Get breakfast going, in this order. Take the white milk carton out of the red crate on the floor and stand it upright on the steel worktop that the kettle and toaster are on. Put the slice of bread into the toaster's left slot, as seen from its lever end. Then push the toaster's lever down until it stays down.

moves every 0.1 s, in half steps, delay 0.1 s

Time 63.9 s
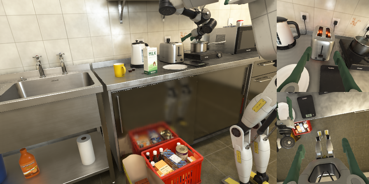C520 R669464567500600499592500539124e739384587 L598519598467535588594500535075e545461515

hold
hold
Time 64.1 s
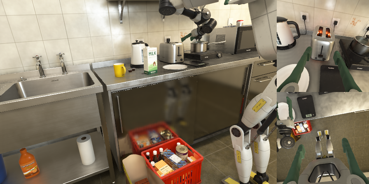C520 R669464567501600499592500539124e739384587 L598519598467535588594500535075e545461515

done
